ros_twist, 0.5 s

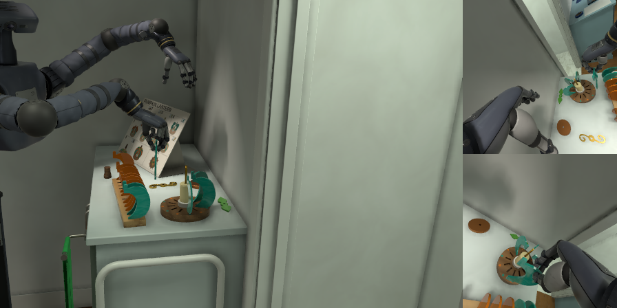R 579 -46 1186, 7 2 -100, 97 22 7, 2, tips 15 38 124, 24 54 126, 6 55 125, -11 43 56, -22 42 51. L 579 220 1362, 1 0 -100, -87 50 -1, 96, tips 15 12 123, 21 -106 124, 4 -106 125, -13 -107 122, -28 -104 102. Base. Camera 961 -1422 1592, -9 95 -28, 99 11 5

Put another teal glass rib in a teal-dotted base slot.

right_twist: {linear: {x: 0.086, y: -0.042, z: -0.101}, angular: {x: 0.00, y: 0.03, z: -1.52}}
right_gripper: {position: 0.000}
right_thumb: {thumb_x: 0.000, thumb_y: 0.000, thumb_z: 0.000}
right_index: {index_x: 0.000, index_y: 0.000, index_z: 0.000}
right_middle: {middle_x: 0.000, middle_y: 0.000, middle_z: 0.000}
right_ring: {ring_x: 0.000, ring_y: 0.000, ring_z: 0.000}
right_little: {little_x: 0.000, little_y: 0.000, little_z: 0.000}
left_twist: {linear: {x: 0.000, y: 0.000, z: 0.000}, angular: {x: 0.00, y: 0.00, z: 0.00}}
left_gripper: {position: 0.096}
left_thumb: {thumb_x: 0.000, thumb_y: 0.000, thumb_z: 0.000}
left_index: {index_x: 0.000, index_y: 0.000, index_z: 0.000}
left_middle: {middle_x: 0.000, middle_y: 0.000, middle_z: 0.000}
left_ring: {ring_x: 0.000, ring_y: 0.000, ring_z: 0.000}
left_little: {little_x: 0.000, little_y: 0.000, little_z: 0.000}
cmd_vel: {linear: {x: 0.000, y: 0.000}, angular: {z: 0.000}}
